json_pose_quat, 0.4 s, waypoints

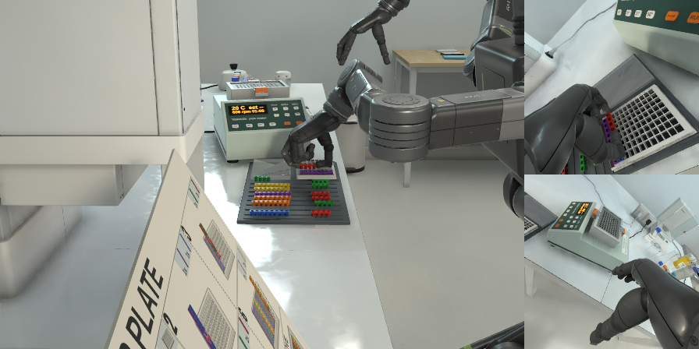R 344 -343 1059, 0 0 -100, 100 0 0, 96, tips 15 -12 123, 21 106 124, 4 106 125, -13 107 122, -28 104 102. L 500 18 872, 0 0 -100, -100 0 0, 19, tips 17 -23 107, 17 -69 108, 6 -44 69, -10 -41 61, -21 -40 55. Base. Camera 538 1297 1280, 5 -95 -31, -100 -4 -1
{"right": {"position": [0.344, -0.343, 1.059], "rotation": [0.001, -0.707, -0.707, 0.000], "gripper": 0.096, "thumb": [0.015, -0.012, 0.123], "index": [0.021, 0.106, 0.124], "middle": [0.004, 0.106, 0.125], "ring": [-0.013, 0.107, 0.122], "little": [-0.028, 0.104, 0.102]}, "left": {"position": [0.500, 0.018, 0.872], "rotation": [0.000, 0.706, -0.708, 0.000], "gripper": 0.019, "thumb": [0.017, -0.023, 0.107], "index": [0.017, -0.069, 0.108], "middle": [0.006, -0.044, 0.069], "ring": [-0.010, -0.041, 0.061], "little": [-0.021, -0.040, 0.055]}, "base": [0.000, 0.000, 0.000]}

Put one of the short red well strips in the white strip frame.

{"right": {"rotation": [0.001, -0.707, -0.707, -0.001]}, "left": {"position": [0.501, 0.017, 0.867], "rotation": [0.000, 0.703, -0.711, 0.000], "gripper": 0.016, "thumb": [0.017, -0.024, 0.105], "index": [0.017, -0.066, 0.108], "ring": [-0.010, -0.041, 0.062], "little": [-0.020, -0.039, 0.056]}}
